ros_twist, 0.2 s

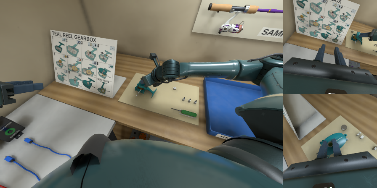R 509 -193 86, 65 23 -72, 34 -94 1, 18. L 448 208 242, 67 -48 -57, -58 -81 0, 30. Base. Head -20 49. Camera 103 -27 475, 62 -23 -75, -35 -94 0

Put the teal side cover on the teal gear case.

right_twist: {linear: {x: 0.057, y: 0.028, z: -0.008}, angular: {x: 0.04, y: -0.01, z: -0.05}}
right_gripper: {position: 0.000}
left_twist: {linear: {x: 0.000, y: 0.000, z: 0.000}, angular: {x: 0.00, y: 0.00, z: 0.00}}
left_gripper: {position: 0.030}
cmd_vel: {linear: {x: 0.000, y: 0.000}, angular: {z: 0.00}}
head: {pan: 0.00, tilt: 0.00}
